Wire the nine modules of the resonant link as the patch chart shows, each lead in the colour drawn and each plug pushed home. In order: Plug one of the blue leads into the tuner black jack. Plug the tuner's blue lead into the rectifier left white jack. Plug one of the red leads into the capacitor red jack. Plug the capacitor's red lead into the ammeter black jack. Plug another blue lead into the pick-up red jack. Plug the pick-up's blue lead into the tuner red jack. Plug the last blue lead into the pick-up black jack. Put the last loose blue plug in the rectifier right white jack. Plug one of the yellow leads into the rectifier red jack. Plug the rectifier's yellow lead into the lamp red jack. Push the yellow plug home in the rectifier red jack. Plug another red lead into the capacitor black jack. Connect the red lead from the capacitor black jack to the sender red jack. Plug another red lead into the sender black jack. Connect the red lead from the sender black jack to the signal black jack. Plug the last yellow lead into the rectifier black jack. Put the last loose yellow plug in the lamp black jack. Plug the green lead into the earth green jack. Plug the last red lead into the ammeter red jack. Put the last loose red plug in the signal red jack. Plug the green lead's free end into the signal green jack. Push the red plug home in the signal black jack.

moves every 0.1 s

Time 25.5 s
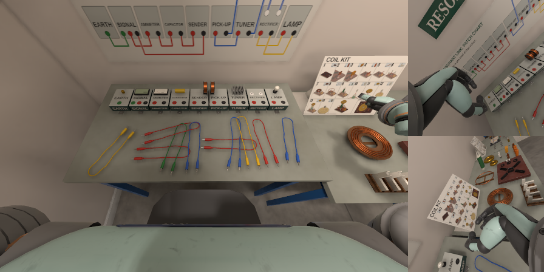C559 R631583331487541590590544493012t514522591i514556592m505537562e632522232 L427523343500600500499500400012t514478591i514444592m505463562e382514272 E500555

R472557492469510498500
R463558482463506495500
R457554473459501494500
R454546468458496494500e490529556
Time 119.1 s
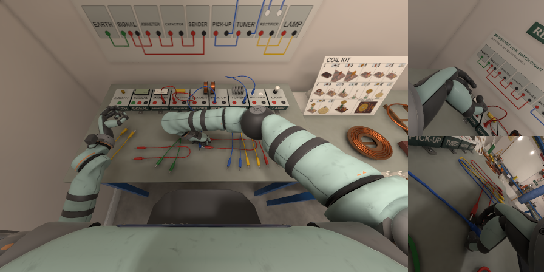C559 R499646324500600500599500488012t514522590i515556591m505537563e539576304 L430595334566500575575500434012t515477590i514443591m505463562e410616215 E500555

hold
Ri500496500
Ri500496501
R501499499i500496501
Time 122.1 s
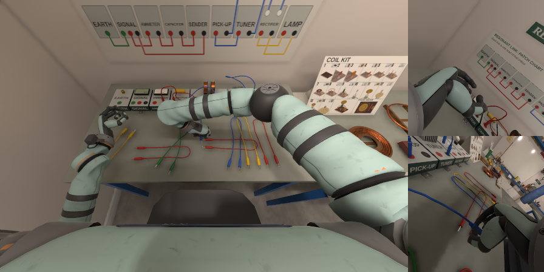C559 R500628325500600509599501489000t513530589i516547591m505537554e543561309 L430595334566500575575500434012t515477590i514443591m505463562e410616215 E500555

R510457512517499499500
R511458513518499499500
R513461514518499498500e509468503
R517467515519499498500
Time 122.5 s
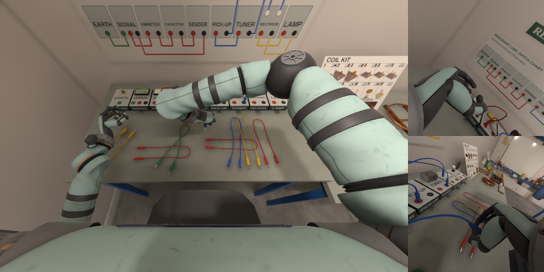C559 R505610332501594535600502491000t513530589i516547591m505537554e547545312 L430595334566500575575500434012t515477590i514443591m505463562e410616215 E500555

R521473516519499499500
R524478518519499499500
R526481520519499498500t505518489i504481485m500501499
R528487523518499498500
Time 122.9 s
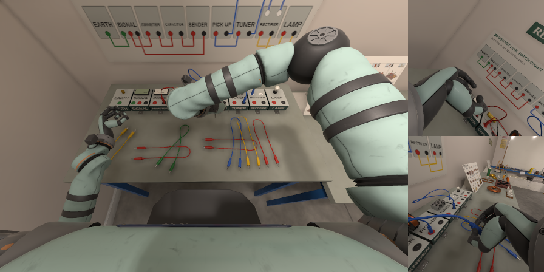C559 R515600341502580561600502494000t513530589i516547591m505537553e555536313 L430595334566500575575500434012t515477590i514443591m505463562e410616215 E500555

R529493527518499499500
R530500533519499499500e525519502
R531507537519499499500
R530511536519499499500
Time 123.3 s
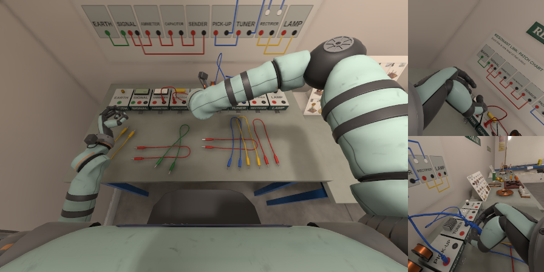C559 R528599356502560580600502496000t514530589i516547591m505538553e566542313 L430595334566500575575500434012t515477590i514443591m505463562e410616215 E500555

R529512531520499498500
R526516518520499499500
R523520507519499499500
R519523500518499499500
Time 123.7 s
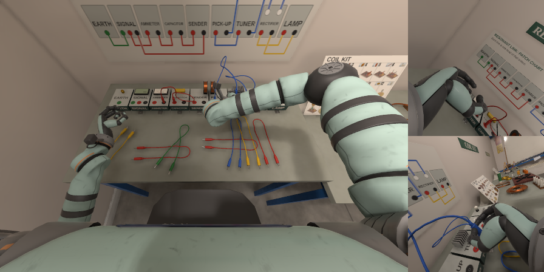C559 R539606366502535594600501497000t514530589i516547591m505538553e572553312 L430595333566500575575500434012t515477590i514443591m505463562e410616215 E500555

R516525497517498499500
R511527500514499499500
R506528505510499500500
R503526511506500500500
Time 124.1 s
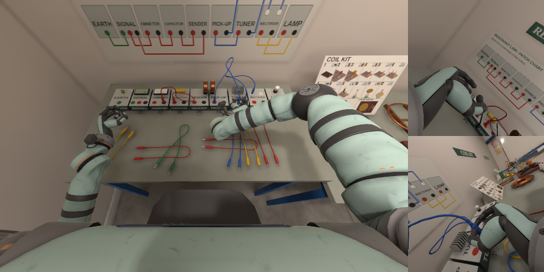C559 R544617367501514599600500499000t514530589i516547591m505538553e570565310 L430595334566500575575500434012t515477590i514443591m505463562e410616215 E500555

R502521514503500500500
R501512517
R500504519
R500500519500500500500
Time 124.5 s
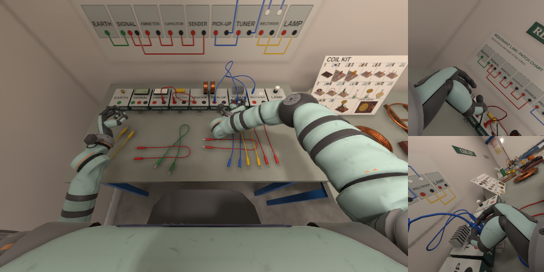C559 R544624374501510599600499499000t514530589i516547591m505538553e564570309 L430595333566500575575500434012t515477590i514443591m505463562e410616215 E500555

R500498518
R500497514t505518490
R500498509
hold
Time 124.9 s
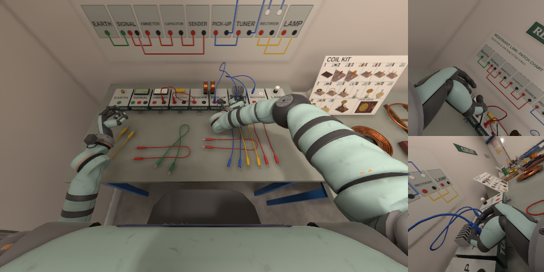C559 R544624382501510599600499499000t515530589i516547591m505538553e560571309 L430595333566500575575500434012t515477590i514443591m505463562e410616215 E500555

R501498500
hold
hold
hold
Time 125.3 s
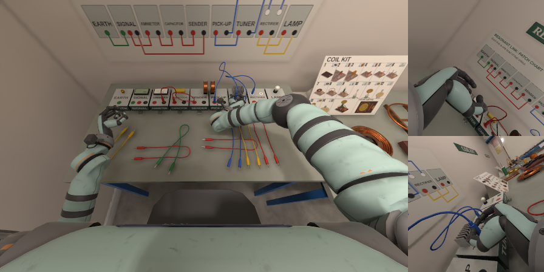C559 R544624382501510599600499499000t517530589i516546591m505538553e560570309 L430595333566500575575500434012t515477590i514443591m505463562e410616215 E500555

hold
hold
hold
hold
